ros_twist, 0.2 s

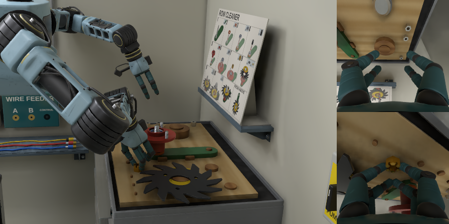R 381 -51 42, 34 18 -92, -48 88 0, 21, tips 19 -18 131, 19 19 131, -19 6 126, -19 -7 127. L 452 272 177, 43 -1 -90, 1 100 0, 53, tips 18 35 131, 19 -35 131, -19 -34 131, -19 34 131. Base. Camera 217 -1198 563, 19 93 -30, 98 -19 4

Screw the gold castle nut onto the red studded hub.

right_twist: {linear: {x: -0.007, y: -0.004, z: 0.068}, angular: {x: 0.00, y: 0.00, z: 0.00}}
right_gripper: {position: 0.007}
right_thumb: {thumb_x: 0.000, thumb_y: 0.000, thumb_z: 0.000}
right_index: {index_x: 0.000, index_y: 0.000, index_z: 0.000}
right_middle: {middle_x: 0.000, middle_y: 0.000, middle_z: 0.000}
right_ring: {ring_x: 0.000, ring_y: 0.000, ring_z: 0.000}
left_twist: {linear: {x: 0.000, y: 0.000, z: 0.000}, angular: {x: 0.00, y: 0.00, z: 0.00}}
left_gripper: {position: 0.053}
left_thumb: {thumb_x: 0.000, thumb_y: 0.000, thumb_z: 0.000}
left_index: {index_x: 0.000, index_y: 0.000, index_z: 0.000}
left_middle: {middle_x: 0.000, middle_y: 0.000, middle_z: 0.000}
left_ring: {ring_x: 0.000, ring_y: 0.000, ring_z: 0.000}
cmd_vel: {linear: {x: 0.000, y: 0.000}, angular: {z: 0.00}}
